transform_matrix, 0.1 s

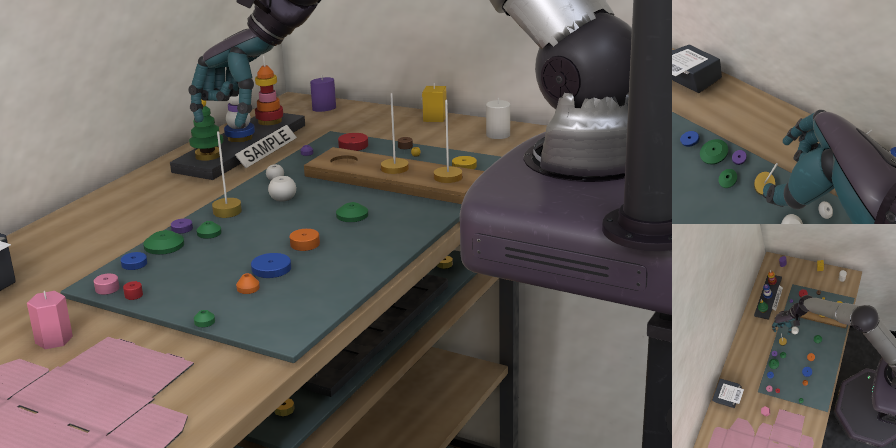R 655 -80 1005, -3 34 -94, 100 8 0, 38, tips 16 10 125, 15 83 126, 6 44 74, -10 40 66, -21 39 60. Base. Camera -330 1080 1504, 51 -75 -41, -84 -54 -7
matrix: -0.073 0.997 -0.027 0.655 0.936 0.078 0.342 -0.080 0.343 0.000 -0.939 1.005; gripper: 0.038; thumb: 0.016 0.010 0.125; index: 0.015 0.083 0.126; middle: 0.006 0.044 0.074; ring: -0.010 0.040 0.066; little: -0.021 0.039 0.060
base: 0.000 0.000 0.000

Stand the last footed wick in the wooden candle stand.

matrix: -0.073 0.997 -0.026 0.655 0.936 0.078 0.344 -0.080 0.345 0.000 -0.939 1.002; thumb: 0.015 0.009 0.125; index: 0.015 0.084 0.125; ring: -0.010 0.041 0.066
